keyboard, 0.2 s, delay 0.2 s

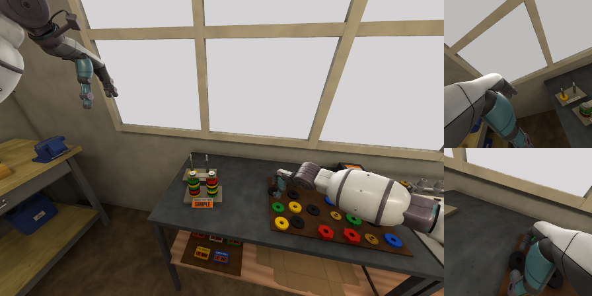R 272 619 605, -28 96 6, 20 0 98, 34, tips 23 21 138, 23 96 140, 8 54 93. L -399 131 540, 0 100 0, 7 0 -100, 119, tips 22 14 152, 30 -130 154, 6 -130 154. Base. Camera 661, 0 52 86, 100 0 0

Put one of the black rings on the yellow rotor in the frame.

R> d1 f9 w2
